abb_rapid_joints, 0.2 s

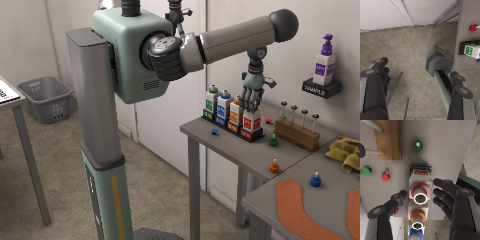R joints 106 24 -114 103 -69 10 -33, 511 -106 1001, 0 1 -100, -94 -35 0, 56, tips 0 -37 145, 23 36 146, 0 36 147, -23 36 146. L joints -16 128 14 114 -68 31 -140, 442 428 1157, 0 0 -100, 0 -100 0, 126, tips 0 76 145, 23 -74 147, 0 -74 147, -23 -74 147. Torso joints 812. Base. Camera -411 -1212 1720, 41 78 -48, 88 -48 -3
T_ROB_R: MoveAbsJ [105.6,24.3,-114.2,103.0,-69.2,9.8,-32.9], vmax, fine, tool0;
T_ROB_R: g_MoveTo 55.8;
T_ROB_R: Set_thumb [0.0,-37.2,145.4];
T_ROB_R: Set_index [23.0,35.6,146.2];
T_ROB_R: Set_middle [0.0,36.3,146.8];
T_ROB_R: Set_ring [-23.0,35.7,146.2];
T_ROB_L: MoveAbsJ [-16.3,128.4,14.4,113.6,-68.3,30.8,-139.8], vmax, fine, tool0;
T_ROB_L: g_MoveTo 126.1;
T_ROB_L: Set_thumb [0.0,75.7,144.9];
T_ROB_L: Set_index [23.0,-74.1,146.5];
T_ROB_L: Set_middle [0.0,-74.1,146.5];
T_ROB_L: Set_ring [-23.0,-74.1,146.5];
Set_torso [812.3];
Set_base [0.0,0.0,0.0];

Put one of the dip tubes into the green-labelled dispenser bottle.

T_ROB_R: MoveAbsJ [107.7,24.2,-114.6,103.0,-69.4,11.8,-32.5], vmax, fine, tool0;
T_ROB_R: g_MoveTo 53.5;
T_ROB_R: Set_thumb [0.0,-35.3,145.4];
T_ROB_R: Set_index [23.0,34.6,147.2];
T_ROB_R: Set_middle [0.0,34.3,146.8];
T_ROB_R: Set_ring [-23.0,34.7,147.2];
T_ROB_L: MoveAbsJ [-16.3,128.3,14.3,113.7,-68.3,30.7,-139.8], vmax, fine, tool0;
